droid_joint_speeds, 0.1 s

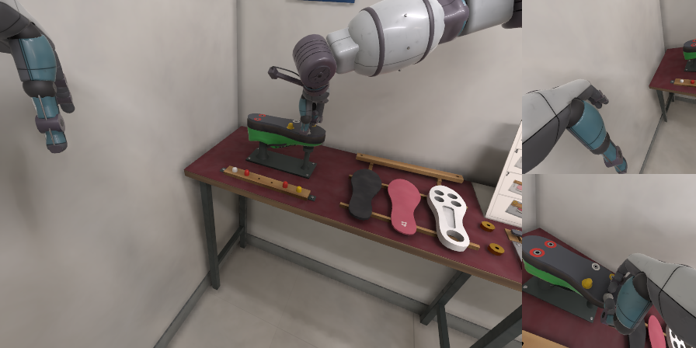R joints 96 53 -108 115 48 -93 126, 621 -304 161, -1 -1 -100, 53 -85 0, 6, tips 25 38 133, 27 75 135, 9 55 83. L joints 34 31 -3 136 32 -115 26, 537 270 336, 0 0 -100, -100 0 0, 119, tips 21 13 152, 30 -130 154, 6 -130 154. Torso joints 553. Base. Camera 86 195 497, 69 -43 -58, -50 -86 4

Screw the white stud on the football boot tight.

[0.06, 0.51, -0.11, 0.19, -0.48, 1.37, -1.80, 0.93, -0.006, 0.016, 0.009, 0.000, 0.000, 0.000, 0.000, 0.000, 0.030, 0.00, 0.00, 0.01, 0.00, 0.00, 0.00, 0.00, 0.00, 0.000, 0.000, 0.000, 0.000, 0.000, 0.000, 0.000, 0.000, 0.000, 0.000, 0.000, 0.000, 0.00]
